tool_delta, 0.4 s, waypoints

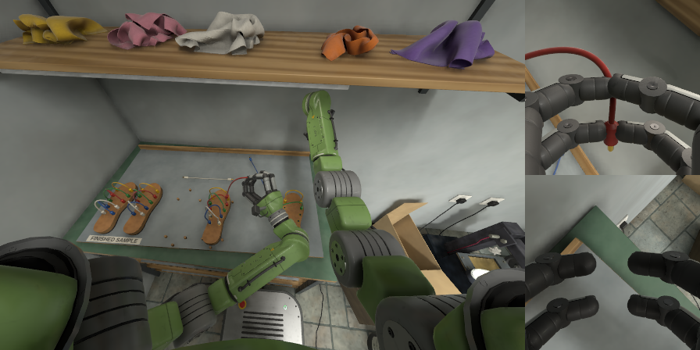R 264 545 626, 32 91 27, 65 0 -76, 21, tips 19 -18 131, 18 19 131, -18 19 130, -18 -19 130. L -37 463 364, -52 -21 83, 65 -73 22, 0, tips 22 4 128, 18 -6 132, -18 -11 130, -18 10 130. Base. Camera 724, 0 78 62, 100 0 0

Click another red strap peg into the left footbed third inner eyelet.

R500500500500500500499t500500500i500500500m500500501r500500500 L443524428474478439500t496477478i500538459m500537466r500463464 B500500500
